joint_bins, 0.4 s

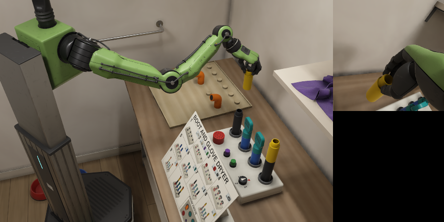R joints 50 42 69 -90 50, 597 -591 329, 17 -7 -98, 29 -95 11, 21, tips 14 28 124, 24 63 125, 7 64 125, -10 43 56. Torso joints 787. Base. Camera -558 -1097 1187, 57 48 -67, 64 -77 -2

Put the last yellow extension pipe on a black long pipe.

114 151 154 87 159 14 129 129 128 128 128 128 128 128 128 128 128 128 128 128 128 128
